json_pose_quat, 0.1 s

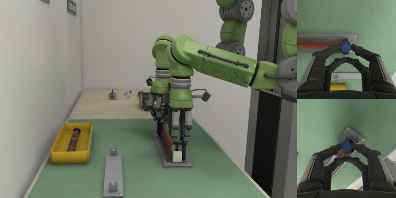R 283 -129 83, 0 0 -100, -86 -51 0, 17, tips 18 -16 146, 18 17 146, -18 5 141, -18 -5 141. L 284 99 83, 0 0 -100, 9 100 0, 17, tips 19 16 146, 18 -17 146, -18 -4 142, -18 5 142. Base. Camera 544 993 377, -18 -96 -19, -98 18 2
{"right": {"position": [0.283, -0.129, 0.083], "rotation": [0.002, 0.870, -0.492, 0.000], "gripper": 0.017, "thumb": [0.018, -0.016, 0.146], "index": [0.018, 0.017, 0.146], "middle": [-0.018, 0.005, 0.141], "ring": [-0.018, -0.005, 0.141]}, "left": {"position": [0.284, 0.099, 0.083], "rotation": [0.000, 0.043, 0.999, 0.000], "gripper": 0.017, "thumb": [0.019, 0.016, 0.146], "index": [0.018, -0.017, 0.146], "middle": [-0.018, -0.004, 0.142], "ring": [-0.018, 0.005, 0.142]}, "base": [0.000, 0.000, 0.000]}

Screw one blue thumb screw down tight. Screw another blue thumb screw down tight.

{"right": {"position": [0.292, -0.127, 0.084], "rotation": [0.002, 0.716, -0.698, -0.001], "gripper": 0.002, "thumb": [0.018, 0.011, 0.132], "index": [0.018, -0.020, 0.124], "middle": [-0.018, -0.019, 0.127], "ring": [-0.018, 0.020, 0.126]}, "left": {"position": [0.280, 0.091, 0.084], "rotation": [0.000, 0.296, 0.955, 0.000], "gripper": 0.002, "thumb": [0.019, -0.011, 0.132], "index": [0.018, 0.022, 0.123], "middle": [-0.018, 0.021, 0.125], "ring": [-0.018, -0.019, 0.126]}}
